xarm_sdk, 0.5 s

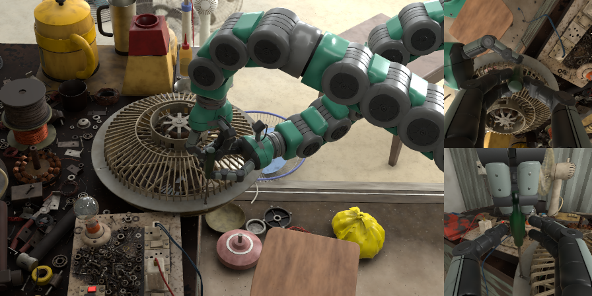R 788 242 177, 64 76 3, 76 -64 3, 31, tips 0 -24 145, 12 23 147, -12 23 147. L 792 249 219, 3 -2 -100, 64 77 0, 11, tips 0 14 145, 12 -15 146, -12 -14 146. Camera 435 1195 1163, 24 -70 -67, -94 -35 3
right.set_servo_cartesian([787.8, 242.3, 177.4, 45.5, -87.5, -175.6])
right.set_gripper_position(207)
right.move_thumb(0.0, -24.5, 145.2)
right.move_index(11.5, 23.4, 146.5)
right.move_middle(-11.5, 23.4, 146.7)
left.set_servo_cartesian([791.6, 248.8, 219.4, 179.8, 1.8, 140.2])
left.set_gripper_position(75)
left.move_thumb(0.0, 13.7, 144.5)
left.move_index(11.5, -14.8, 145.9)
left.move_middle(-11.5, -14.1, 146.2)

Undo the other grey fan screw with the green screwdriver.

right.set_servo_cartesian([787.9, 242.2, 177.4, 45.4, -87.5, -175.5])
right.set_gripper_position(209)
right.move_thumb(0.0, -23.8, 145.1)
right.move_index(11.5, 22.7, 146.4)
right.move_middle(-11.5, 23.1, 146.6)
left.set_servo_cartesian([788.0, 249.7, 219.4, 182.8, 2.1, 208.3])
left.set_gripper_position(0)
left.move_thumb(0.0, -11.1, 130.6)
left.move_index(11.5, 5.9, 137.1)
left.move_middle(-11.5, 6.7, 137.2)
